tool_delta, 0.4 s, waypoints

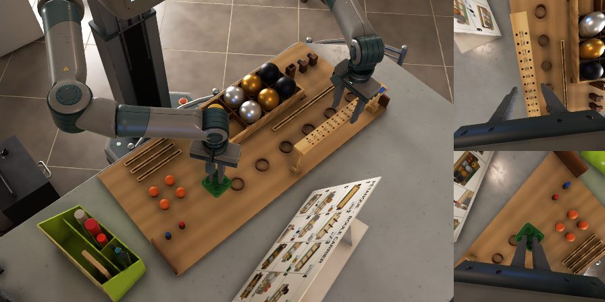R -32 1173 636, 0 100 -1, -96 0 26, 15. L 352 1118 831, 0 100 0, -64 0 77, 62. Base. Camera 2181, 0 85 53, 100 0 0

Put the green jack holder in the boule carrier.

R352509445499499506485 L500500500 B500500500
